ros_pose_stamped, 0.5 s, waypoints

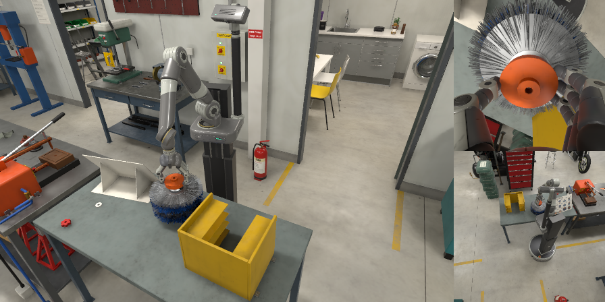R 481 -70 237, -1 0 -100, -35 94 0, 100, tips 0 -63 176, 30 51 178, 0 60 178, -30 52 178. Base. Camera 1552 553 1192, -80 -24 -55, -26 96 -4
pose: {position: {x: 0.4815, y: -0.0702, z: 0.2373}, orientation: {x: 0.178, y: -0.984, z: 0.002, w: 0.004}}
gripper: {position: 0.0998}
thumb: {thumb_x: 0.0000, thumb_y: -0.0633, thumb_z: 0.1756}
index: {index_x: 0.0303, index_y: 0.0512, index_z: 0.1779}
middle: {middle_x: 0.0000, middle_y: 0.0598, middle_z: 0.1778}
ring: {ring_x: -0.0303, ring_y: 0.0522, ring_z: 0.1781}
base: {forward: 0.0000, left: 0.0000, turn_left: 0.000}

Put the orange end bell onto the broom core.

pose: {position: {x: 0.4813, y: -0.0698, z: 0.2068}, orientation: {x: 0.179, y: -0.984, z: 0.002, w: 0.002}}
gripper: {position: 0.0853}
thumb: {thumb_x: 0.0000, thumb_y: -0.0325, thumb_z: 0.1734}
index: {index_x: 0.0303, index_y: 0.0346, index_z: 0.1759}
middle: {middle_x: 0.0000, middle_y: 0.0420, middle_z: 0.1769}
ring: {ring_x: -0.0303, ring_y: 0.0355, ring_z: 0.1762}
